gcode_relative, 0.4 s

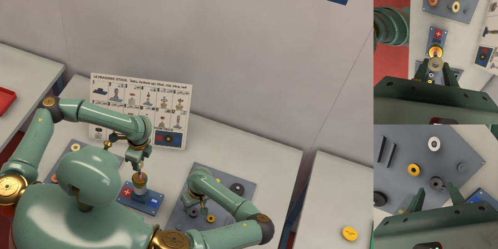R 415 -228 60, 0 0 -100, -73 69 0, 56. L 406 -1 261, 0 0 -100, 100 -3 0, 36. Base. Camera -391 -360 1641, 59 15 -79, 33 -94 7

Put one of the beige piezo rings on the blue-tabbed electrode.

T2 G91 G1 X0.0 Y-2.7 Z-14.0 A0.0 B0.0 C0.0 S31.9
